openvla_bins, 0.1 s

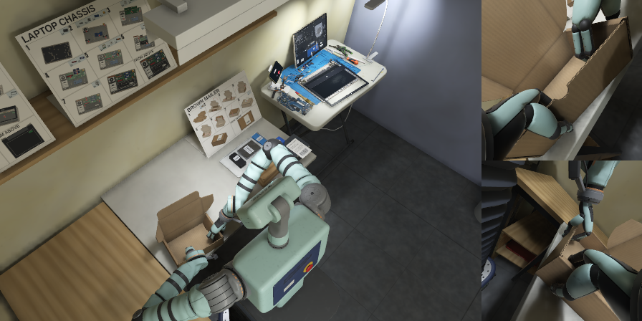R -101 340 1697, 1 58 81, -84 44 -31, 22, tips 13 32 104, 18 65 105, 3 66 104. L -207 436 1640, 4 64 77, 54 63 -55, 0, tips 13 -31 104, 17 -40 104, 3 -40 102. Base. Camera 1597, 1 -59 -81

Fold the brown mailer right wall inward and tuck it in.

128 128 128 128 128 128 0 128 129 128 128 128 128 128 128 128 128 128 128 128 128 128 0 128 128 128 128 128 128 128 128 128 128 128 128
